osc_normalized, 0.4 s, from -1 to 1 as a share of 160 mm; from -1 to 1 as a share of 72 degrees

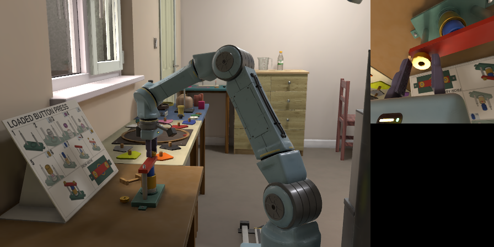R 491 -304 142, 1 0 -100, 19 98 0, 37. Camera 216 930 491, 12 -97 -19, -99 -12 -1

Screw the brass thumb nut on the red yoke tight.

[-0.088, -0.021, -0.003, -0.003, 0.002, 0.642, -0.03]
